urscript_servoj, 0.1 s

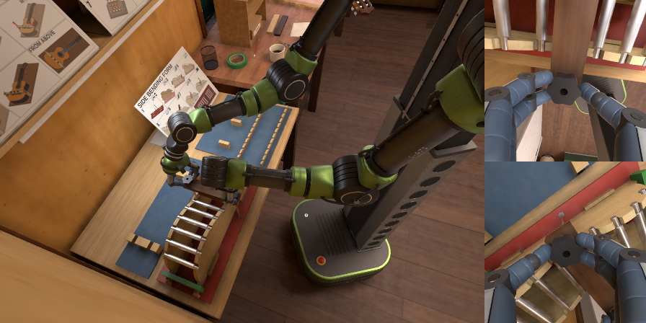R joints -14 29 64 12 -57 161, 673 -57 1019, -6 -2 -100, -86 -50 6, 28, tips 0 -23 145, 12 21 146, -12 22 146. L joints -16 16 83 37 -104 84, 520 34 1018, 4 5 -100, -50 -87 -6, 29, tips 0 24 145, 12 -22 146, -12 -22 146. Torso joints 841. Base. Camera 483 480 1846, -1 -56 -83, -98 17 -10
servoj([-0.2422, 0.4979, 1.1160, 0.2050, -1.0030, 2.8052]) # right
rq_move(199) # right
set_thumb([0.000, -0.023, 0.145]) # right
set_index([0.012, 0.021, 0.146]) # right
set_middle([-0.012, 0.022, 0.146]) # right
servoj([-0.2877, 0.2748, 1.4486, 0.6400, -1.8234, 1.4690]) # left
rq_move(197) # left
set_thumb([0.000, 0.024, 0.145]) # left
set_index([0.012, -0.022, 0.146]) # left
set_middle([-0.012, -0.022, 0.146]) # left
set_torso([0.841])
set_base([0.000, 0.000, 0.0000])

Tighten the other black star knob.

servoj([-0.2571, 0.4882, 1.1321, 0.1191, -0.9800, 2.9451]) # right
rq_move(193) # right
set_thumb([0.000, -0.025, 0.145]) # right
set_index([0.012, 0.024, 0.146]) # right
set_middle([-0.012, 0.025, 0.146]) # right
servoj([-0.2890, 0.2940, 1.4230, 0.6388, -1.8838, 1.3845]) # left
rq_move(191) # left
set_thumb([0.000, 0.027, 0.145]) # left
set_index([0.012, -0.024, 0.146]) # left
set_middle([-0.012, -0.024, 0.146]) # left
set_base([0.000, 0.000, -0.0002])
